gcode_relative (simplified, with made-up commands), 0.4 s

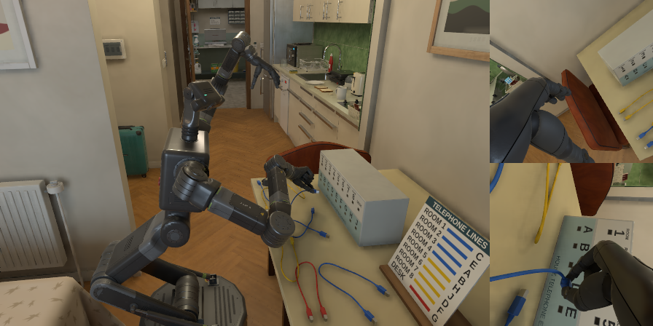R 555 -6 873, 68 -34 -66, 44 90 0, 0, tips 14 37 124, 16 58 125, 7 45 63, -10 43 56, -22 41 51. L 400 299 1266, 0 0 -100, -100 0 0, 96, tips 15 12 123, 21 -106 124, 4 -106 125, -13 -107 122, -28 -104 102. Base. Camera 136 -1223 1557, 10 91 -40, 99 -11 -2

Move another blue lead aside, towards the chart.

T1 G91 G1 X-16.0 Y20.2 Z96.8 A-1.2 B-2.7 C11.3 S0.0
T2 G91 G1 X-0.2 Y-0.2 Z0.1
